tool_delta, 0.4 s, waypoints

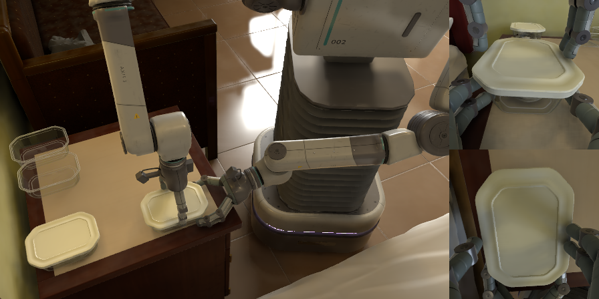R -118 807 578, -6 100 -1, -38 -1 92, 100, tips 0 -60 146, 12 58 148, -12 57 147. L -70 853 598, -91 23 -36, -37 0 93, 90, tips 0 57 146, 12 -53 147, -12 -47 147. Camera 1424, 0 73 68, 100 -1 0

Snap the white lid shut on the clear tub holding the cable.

R499504496501514500526t500486499i500515499m500517499 L499500499499501500510t500506500i500492500m500491500
